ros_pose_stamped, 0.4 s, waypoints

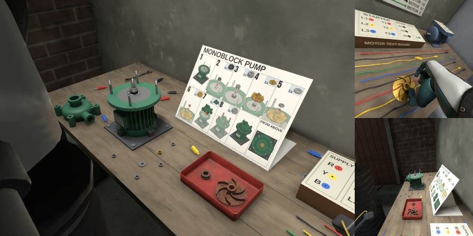R 289 -554 65, 15 9 -99, 50 -86 0, 21, tips 17 22 107, 17 72 108, 6 43 74, -10 40 66, -22 39 60. Base. Camera -20 -357 592, 70 43 -57, 51 -86 -1
pose: {position: {x: 0.2890, y: -0.5536, z: 0.0646}, orientation: {x: -0.962, y: -0.259, z: -0.082, w: 0.023}}
gripper: {position: 0.0210}
thumb: {thumb_x: 0.0167, thumb_y: 0.0218, thumb_z: 0.1066}
index: {index_x: 0.0170, index_y: 0.0723, index_z: 0.1081}
middle: {middle_x: 0.0059, middle_y: 0.0433, middle_z: 0.0745}
ring: {ring_x: -0.0098, ring_y: 0.0401, ring_z: 0.0657}
little: {little_x: -0.0215, little_y: 0.0389, little_z: 0.0595}
base: {forward: 0.0000, left: 0.0000, turn_left: 0.000}

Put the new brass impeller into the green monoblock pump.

pose: {position: {x: 0.2928, y: -0.5520, z: 0.0281}, orientation: {x: -0.962, y: -0.259, z: -0.085, w: 0.020}}
gripper: {position: 0.0213}
thumb: {thumb_x: 0.0165, thumb_y: 0.0211, thumb_z: 0.1067}
index: {index_x: 0.0167, index_y: 0.0728, index_z: 0.1080}
middle: {middle_x: 0.0060, middle_y: 0.0433, middle_z: 0.0746}
little: {little_x: -0.0211, little_y: 0.0392, little_z: 0.0596}
base: {forward: -0.0001, left: -0.0001, turn_left: 0.000}
